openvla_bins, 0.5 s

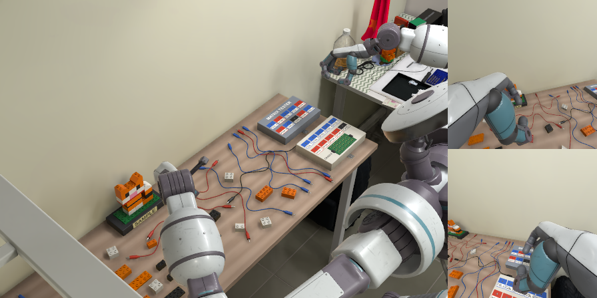R 400 -250 2150, -37 90 25, -75 -44 49, 18, tips 24 29 134, 26 82 135, 8 54 93. L -119 111 1728, 34 38 86, 74 45 -49, 19, tips 24 -29 133, 26 -82 135, 8 -54 93. Camera 1560, -1 -73 -68

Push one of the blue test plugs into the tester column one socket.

128 128 128 128 128 128 20 128 132 128 128 127 128 128 128 128 119 157 122 140 136 121 17 128 125 127 129 132 127 128 128 126
